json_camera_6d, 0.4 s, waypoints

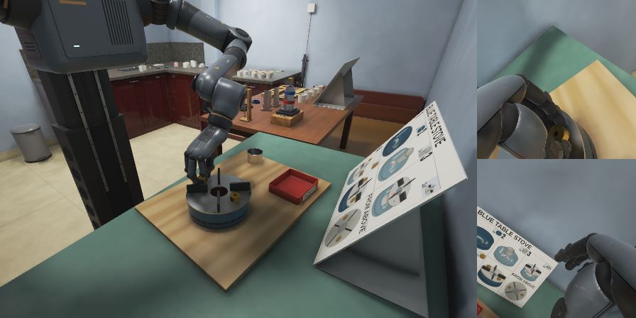R 68 -356 379, 1 88 48, 83 26 -50, 96, tips 17 -13 122, 29 106 123, 6 107 125, -18 107 121. L -96 46 630, 1 87 49, 62 -39 68, 16, tips 17 -30 123, 25 -63 125, 6 -63 124, -13 -40 63. Camera 424, -1 -88 -47
{"right": {"position": [0.068, -0.356, 0.379], "rotation": [0.562, -0.398, 0.726, 0.827, 0.260, -0.498], "gripper": 0.096, "thumb": [0.017, -0.013, 0.122], "index": [0.029, 0.106, 0.123], "middle": [0.006, 0.107, 0.125], "ring": [-0.018, 0.107, 0.121]}, "left": {"position": [-0.096, 0.046, 0.630], "rotation": [-0.781, -0.294, 0.551, 0.624, -0.387, 0.679], "gripper": 0.016, "thumb": [0.017, -0.030, 0.123], "index": [0.025, -0.063, 0.125], "middle": [0.006, -0.063, 0.124], "ring": [-0.013, -0.040, 0.063]}}

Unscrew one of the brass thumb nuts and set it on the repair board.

{"right": {"position": [0.068, -0.357, 0.379], "rotation": [0.562, -0.397, 0.725, 0.827, 0.260, -0.498], "gripper": 0.096, "thumb": [0.017, -0.013, 0.122], "index": [0.029, 0.106, 0.124], "middle": [0.006, 0.107, 0.125], "ring": [-0.018, 0.107, 0.121]}, "left": {"position": [-0.098, 0.047, 0.629], "rotation": [-0.993, 0.065, -0.100, -0.119, -0.478, 0.870], "gripper": 0.000, "thumb": [0.019, -0.047, 0.118], "index": [0.024, -0.053, 0.122], "middle": [0.006, -0.054, 0.121], "ring": [-0.013, -0.041, 0.059]}}
